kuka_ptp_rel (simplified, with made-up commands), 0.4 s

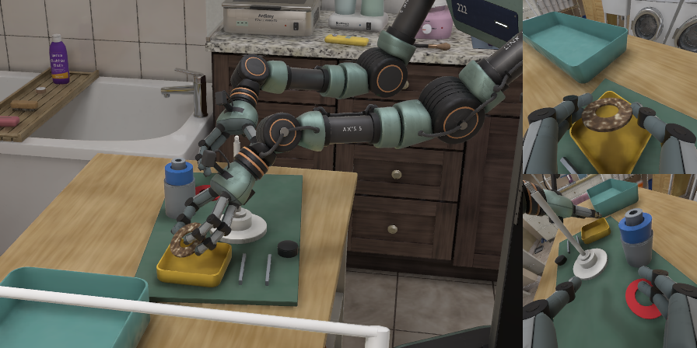R joints 20 2 80 51 -69 47, 638 -87 85, 47 70 -54, 70 -67 -27, 80, tips 0 -49 146, 12 48 147, -12 48 147. L joints 38 -13 53 -35 -44 113, 783 162 83, 77 19 -61, 14 -98 -12, 58, tips 0 37 146, 12 -32 146, -12 -44 147. Torso joints 746. Base. Camera 1071 1344 757, -30 -85 -42, -94 34 0

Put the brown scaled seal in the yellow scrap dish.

R: PTP_REL {A1 0.02, A2 0.02, A3 -0.05, A4 0.04, A5 0.01, A6 -0.02}
R: GRIP(79.6)
L: PTP_REL {A1 0.62, A2 0.23, A3 -2.97, A4 -1.38, A5 1.81, A6 2.51}
L: GRIP(42.3)
